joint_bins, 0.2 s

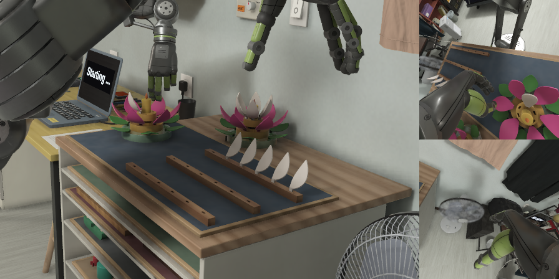R joints 79 79 -43 114 -98 93 -149, 421 -379 387, 0 -1 -100, 100 0 0, 96, tips 15 -12 123, 21 106 124, 4 106 125, -13 107 122, -28 104 102. L joints 53 91 -61 101 107 -84 -94, 320 475 157, 6 32 -95, 21 92 32, 21, tips 15 -29 124, 24 -65 125, 6 -65 125, -10 -40 66, -22 -39 59. Torso joints 455. Base. Camera 199 -1031 493, 17 94 -29, 99 -17 4

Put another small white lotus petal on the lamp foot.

128 128 128 128 128 128 128 255 128 128 128 128 128 128 128 128 128 128 128 128 128 128 128 129 114 132 128 116 142 198 55 128 128 128 128 128 128 128 128 128 128 128 128 128 128 128 128 128 128 128
